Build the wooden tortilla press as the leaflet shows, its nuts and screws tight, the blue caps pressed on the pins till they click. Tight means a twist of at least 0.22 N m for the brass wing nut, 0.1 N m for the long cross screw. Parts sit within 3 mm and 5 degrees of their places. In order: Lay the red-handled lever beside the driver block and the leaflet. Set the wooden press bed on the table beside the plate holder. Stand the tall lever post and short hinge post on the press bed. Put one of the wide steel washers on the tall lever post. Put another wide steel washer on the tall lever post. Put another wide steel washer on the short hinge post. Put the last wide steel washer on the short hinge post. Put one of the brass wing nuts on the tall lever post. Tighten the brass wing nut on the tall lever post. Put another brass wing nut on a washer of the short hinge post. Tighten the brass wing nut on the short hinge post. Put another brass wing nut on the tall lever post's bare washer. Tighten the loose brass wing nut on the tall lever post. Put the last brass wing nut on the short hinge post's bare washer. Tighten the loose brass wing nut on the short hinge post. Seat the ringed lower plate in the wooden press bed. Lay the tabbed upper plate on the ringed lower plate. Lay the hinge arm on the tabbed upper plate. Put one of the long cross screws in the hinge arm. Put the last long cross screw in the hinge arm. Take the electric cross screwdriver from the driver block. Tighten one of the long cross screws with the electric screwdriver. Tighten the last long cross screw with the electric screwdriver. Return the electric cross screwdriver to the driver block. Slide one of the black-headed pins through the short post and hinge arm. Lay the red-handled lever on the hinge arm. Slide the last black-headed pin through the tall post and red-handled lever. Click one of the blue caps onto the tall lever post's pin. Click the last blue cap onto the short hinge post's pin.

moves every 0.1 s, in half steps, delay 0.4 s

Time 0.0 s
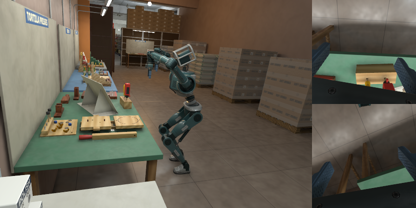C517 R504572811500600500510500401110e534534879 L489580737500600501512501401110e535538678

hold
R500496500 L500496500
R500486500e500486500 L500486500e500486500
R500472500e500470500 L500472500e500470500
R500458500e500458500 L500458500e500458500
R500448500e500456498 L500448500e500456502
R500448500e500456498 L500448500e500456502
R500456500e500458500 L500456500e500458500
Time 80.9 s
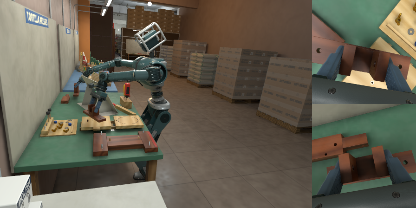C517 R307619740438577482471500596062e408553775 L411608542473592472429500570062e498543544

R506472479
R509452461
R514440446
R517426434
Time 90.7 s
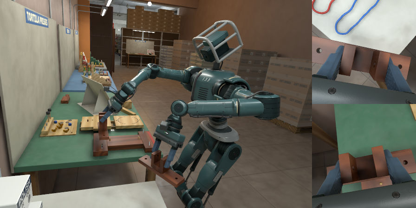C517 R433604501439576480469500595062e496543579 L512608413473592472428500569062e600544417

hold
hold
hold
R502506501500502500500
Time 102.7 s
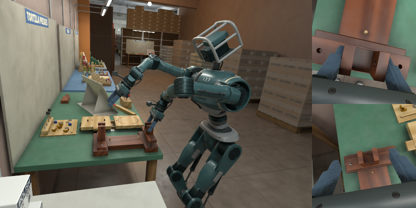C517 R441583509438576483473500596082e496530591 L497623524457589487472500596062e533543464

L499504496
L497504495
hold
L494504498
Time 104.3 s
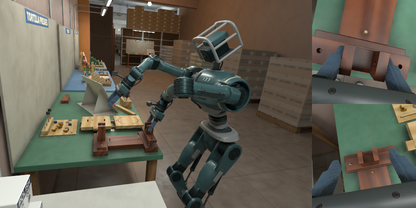C517 R441583509438576483473500596082e496530591 L497623524456589487472500596062e533543464

L500500500501500498500
hold
hold
hold
hold
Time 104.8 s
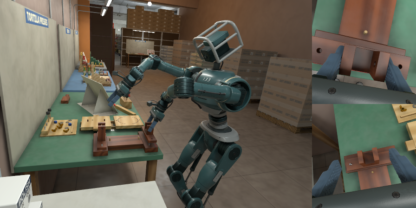C517 R442583509438576483473500596082e496530591 L497623524456589487472500596062e533543464

hold
L499502502503500499500
L499502504
L501502503
L504504501
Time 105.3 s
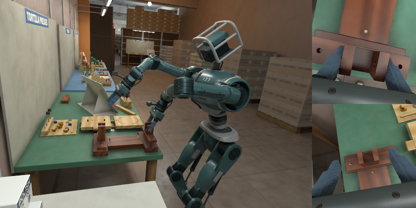C517 R441583509438576483473500596082e496530591 L497623525457589487472500596062e533543464

L504504499
L505504497
L504504495
L500504494
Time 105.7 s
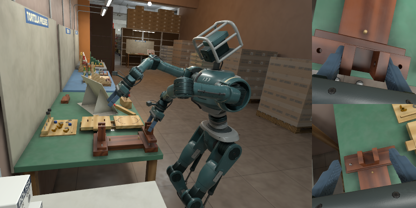C517 R441583509438576483473500596082e496530591 L497623525457589487472500596062e533544464

L495504494
L493504496
L494504498
L493504502
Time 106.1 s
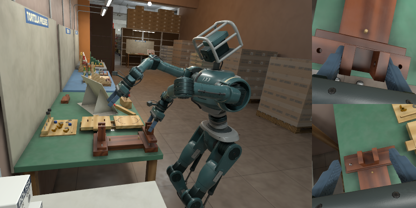C517 R441583509438576483473500596082e496530591 L497623524457589487472500596062e533544463

L494504505
L498504506
L502504507
L505504506
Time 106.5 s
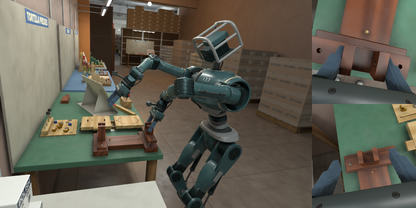C517 R441583509438576483473500596082e496530591 L497623524458590487472500596062e533544463

L503504503
L503504499
hold
hold
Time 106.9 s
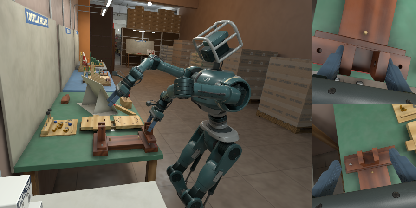C517 R441583509438576483473500596082e496530591 L496623525457589487472500596062e533544464

L503506499
L503512499
L501516498
L500500500500500500500
L501500498503500499500
hold
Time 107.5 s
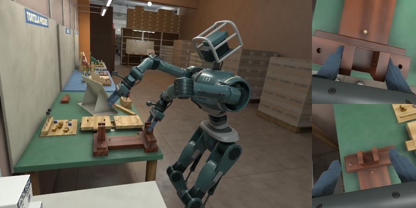C517 R441583509438576483473500596082e496530591 L496623525457589487472500596062e533544464

hold
hold
hold
L499498497503498499500
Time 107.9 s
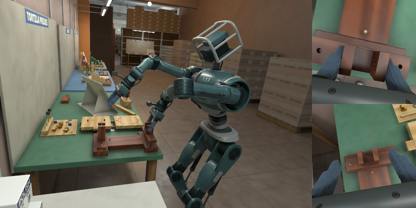C517 R441584509438576483473500596082e496530591 L497623524457589488472500596062e533544463

L497494497
L490492497
L485494495
L485498495
L489500496
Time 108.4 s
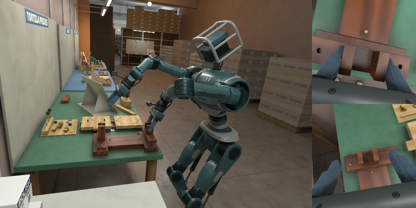C517 R441583509438576483473500596082e496530591 L497623524457590488472499596062e533544463

hold
L498498499
hold
hold
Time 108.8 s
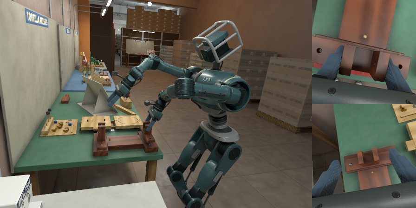C517 R441583509438576483473500596082e496530591 L494622523457590488471499596062e534544462

L500502500
L500506500
L502510501
L502512501
L500512500
L498512499
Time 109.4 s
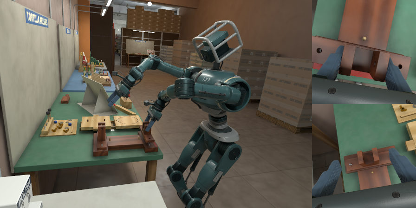C517 R441583509438576483473500596082e496530591 L493622523457590488472499596062e534544462

L500510500
L500510500
L500510500
L500512500
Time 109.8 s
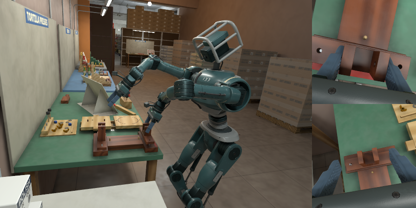C517 R441583509438576483473500596082e496530591 L493624523457590488472499596062e533545462

L500512500
L500510500498502499500
L500510500
L500510500
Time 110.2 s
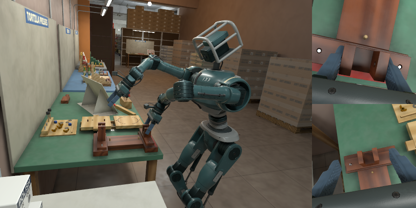C517 R441583509438576483473500596082e496530591 L493627523457590488472499596062e533547463

L500500500500500500500
hold
hold
hold
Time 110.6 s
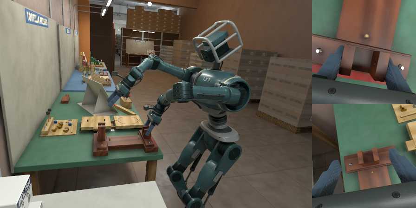C517 R441583509438576483473500596082e496530591 L493629523458590487472500596062e532548463

hold
hold
L500500500502500501520
hold
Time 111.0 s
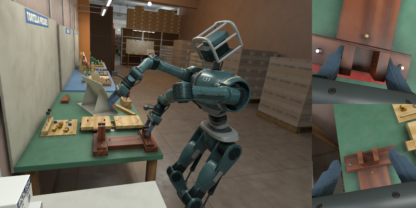C517 R441583509438576483473500596082e496530591 L493629523458590487472500596062e532548463

hold
hold
hold
L502494501
L508484502
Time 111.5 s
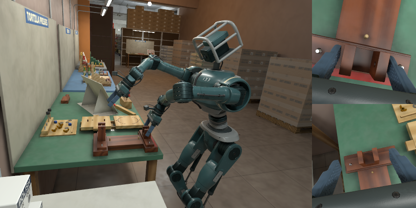C517 R441583509438576483473500596082e496530591 L493629523457590488472500596080e533548463

L513468504
L521456507
L525448508
L525448506
L520458504
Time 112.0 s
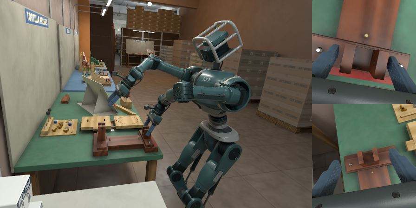C517 R441583509438576483473500596082e496530591 L494627523457590488472499596082e533548463

L514474502500500500460
L511486491500500500460
L514496475498500499460e512488481
L521500452500500500463e525488460
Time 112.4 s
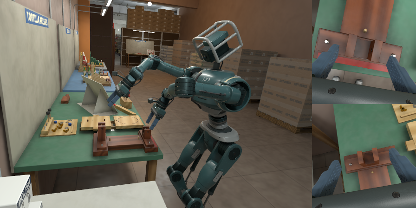C517 R441583509438576483473500596082e496530591 L499617525457590488472499596082e534542462

L532500432500500500500e539492437
L537500422e551494426
L538500420e559494426
L529500436
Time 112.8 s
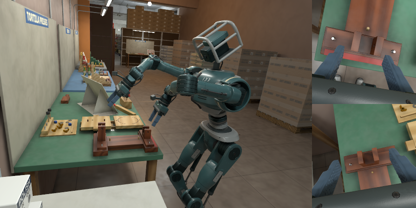C517 R441583509438576483473500596082e496530591 L502613523457590488472500596061e536539459

L520500456
L511500478
hold
hold
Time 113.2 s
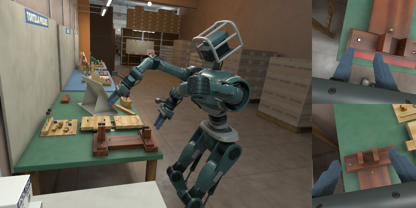C517 R441584509438576483473500596082e496530591 L509613507457589488472499596033e546537445

hold
B500496500
B500489500
B500481500
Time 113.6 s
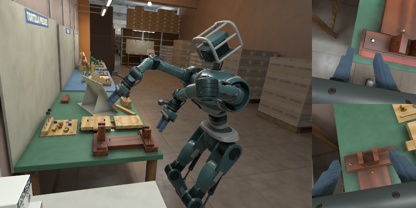C517 R441583509438576483473500596082e496530591 L512613501457590488472499596033e552538439

L499500502 B499475501
B499471501
B499471500
B500475500
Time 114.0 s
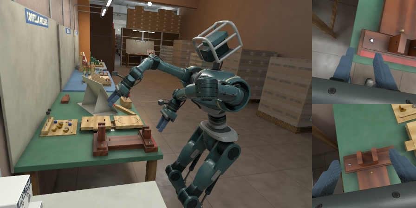C517 R441583510438576483473500596082e496530592 L512613503457590488472499596033e551538441

B500481500
B500490501
B500497500
B502498500
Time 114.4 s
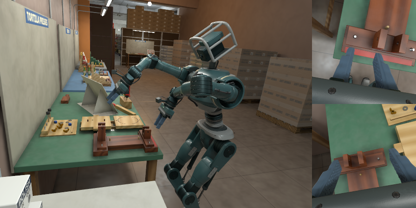C517 R438583522438576483473500596082e493530603 L509613514457590488472500596033e548538452

B504494500
B506490500
B508486499
B509483499
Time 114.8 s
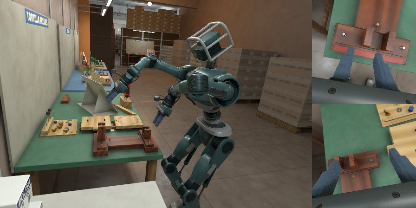C517 R436583527438576482473500596082e491530609 L507613519457590488472500596033e546538457

B511480500
B513477500
B515474500
B517472499
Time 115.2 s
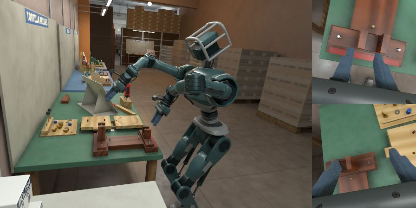C517 R433583530438576483473500596082e488530611 L504613522457590488472500596033e543538460

B518469499
B519467499
B520465500
B521464499
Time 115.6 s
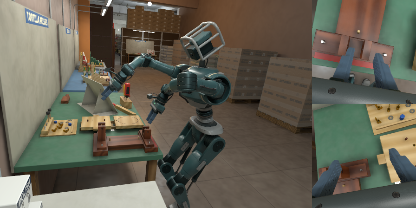C517 R425583537438576483473500596082e480530619 L496613530457590488472500596033e535538468

B521463499
B522462499
B523461500
B523460499
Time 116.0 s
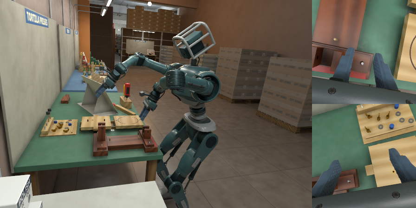C517 R412583549438576483473500596082e468530630 L483613541457590488472500596033e522538479

B523460499
B523461499
B523461499
B522462499
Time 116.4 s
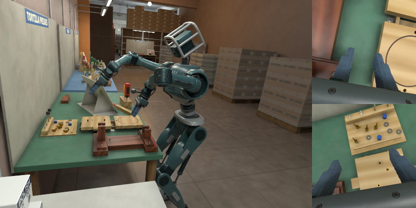C517 R399583562438576483474500596082e454530643 L469613554457590488473500596033e508538491

B521463500
B520464500
B519466499
B519469499
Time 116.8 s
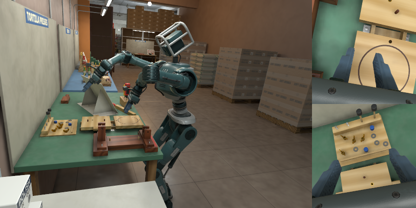C517 R384583575438576483474500597082e439530657 L455613567457590488473500596033e493538505

B518471499
B516473500
B514475500
B512478499
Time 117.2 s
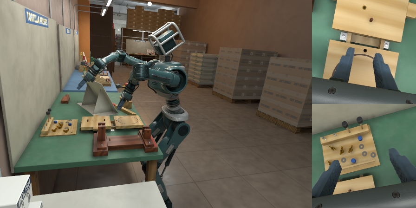C517 R371583588438576483474500597082e427530669 L442613580457590488473500596033e480538517

B511481499
B509484500
B507487500
B505491500
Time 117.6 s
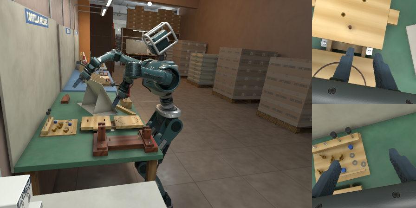C517 R360583598438576483474500597082e416530679 L431613589457590488473500596033e470538526

B504495500
hold
hold
hold
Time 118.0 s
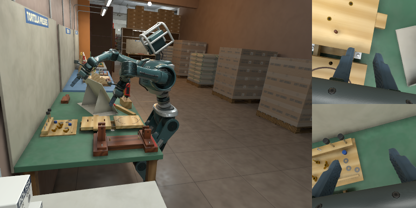C517 R354584604438576483474500597082e411530684 L425613595457590488473500596033e464538532

hold
hold
L486504490
L471506479
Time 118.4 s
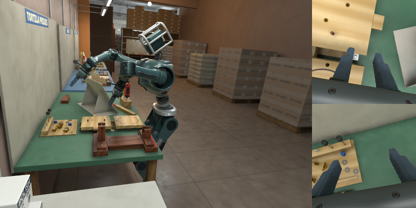C517 R353583604437576483474500597082e409530685 L424613596457590488473500596033e463538533

L449512461501498498500
L432516450
L418518439501498498500e512510487
L415520436501498498500e507508492
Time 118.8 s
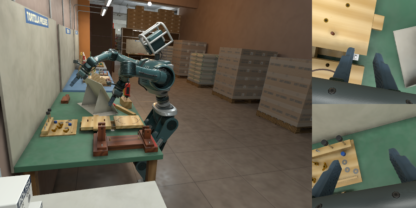C517 R353583604437576483474500597082e409530685 L423613595457590488473500596033e463538533

L414520434501498498500e498512499
L414520434501498498500e493516502
L412520433501498498500e488522507
L411520435501498498500e481522513
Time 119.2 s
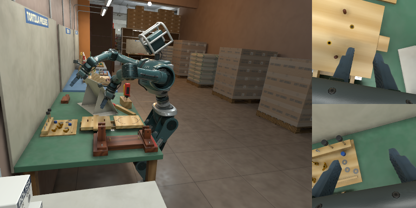C517 R353583604437576483474500597082e409530685 L410617585459590488472500596033e466540530

L413520436501498498500e475524520
L414522438500498500500e472526525
L426534448500498500500
L439544460
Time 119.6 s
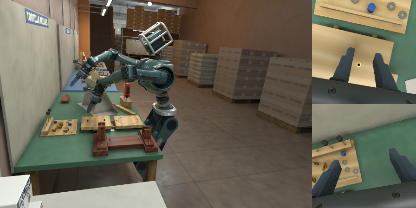C517 R353583604437576483474500597082e409530685 L391621570461591488471500596033e464544530

L457542476
L474534490
L488520498
hold
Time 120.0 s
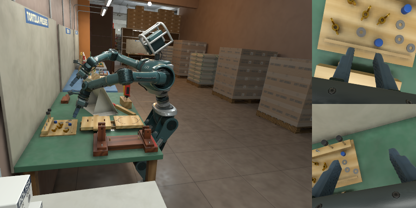C517 R353583604437576483474500597082e409530685 L374627557463592488469500595033e458550535

hold
hold
L496508499
L493520496
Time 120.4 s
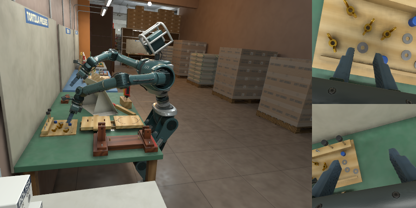C517 R353583604437576483474500597082e409530685 L367634554463592488469500595033e454556540

L487534494501498498500
L481542492
L485538495
L489526495
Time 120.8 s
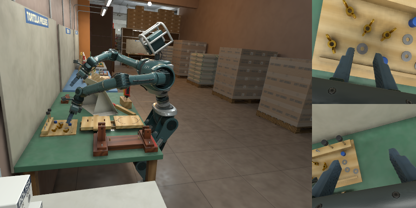C517 R353583604437576483474500597082e409530685 L367635554463592488469500595033e454557540

L495510496
hold
hold
hold
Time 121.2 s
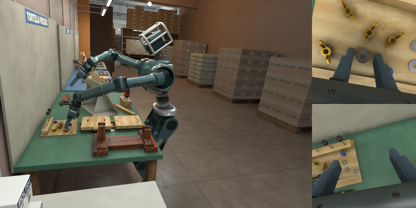C517 R353583604437576483474500597082e409530685 L364643552464592488468500595033e451563544

L498500499
L498506499
L499510502
L502512501
L500500500
hold
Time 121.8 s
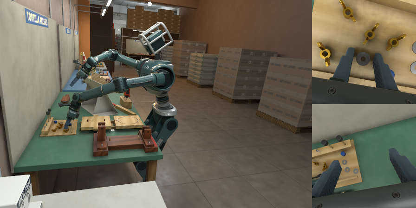C517 R353583604437576483474500597082e409530685 L363644552464592488468500595033e451564545

hold
hold
hold
hold
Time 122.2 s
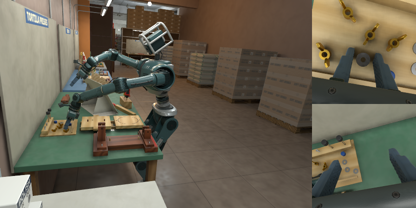C517 R353583604437576483474500597082e409530685 L363645552463592487468500595033e451564546

hold
hold
L500502500501500502485
hold
L501502502500500500500
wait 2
